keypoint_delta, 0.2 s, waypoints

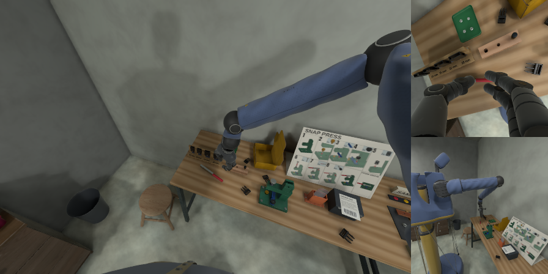R 99 728 532, -3 96 28, 67 22 -71, 20, tips 0 -22 177, 15 20 178, -15 20 178. Base. Camera 882, 0 70 71, 100 0 0

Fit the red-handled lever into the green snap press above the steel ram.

R479515516492506481513500491t500499499i500500500m500500500 B500500500
